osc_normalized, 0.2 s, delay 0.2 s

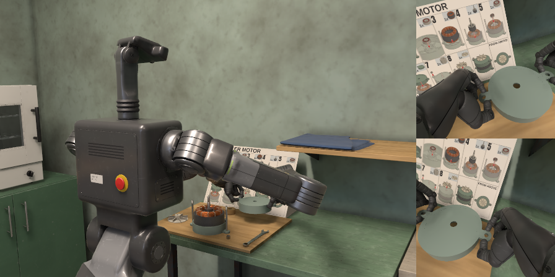R 573 -187 87, 6 44 -90, 100 -2 5, 10, tips 18 29 107, 18 63 109, 6 45 63, -10 42 57, -22 42 51. L 573 -37 85, 5 -44 -90, -100 -3 -5, 9, tips 18 -30 106, 18 -63 108, 7 -45 63, -10 -41 57, -22 -42 52. Base. Camera -832 -853 595, 82 56 -15, 56 -83 -2

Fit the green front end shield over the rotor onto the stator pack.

[-0.167, 0.105, 0.145, 0.000, 0.000, 0.000, 1.00, 0.000, 0.000, 0.000, 0.000, 0.000, 0.000, 0.000, 0.000, 0.000, 0.000, 0.006, -0.006, 0.000, 0.000, 0.000, -0.165, 0.104, 0.149, 0.000, 0.000, 0.000, 1.00, 0.000, 0.000, 0.000, 0.000, 0.000, 0.000, 0.000, 0.000, 0.000, 0.003, -0.006, -0.006, 0.000, 0.000, 0.000, 0.000, 0.000, 0.000]
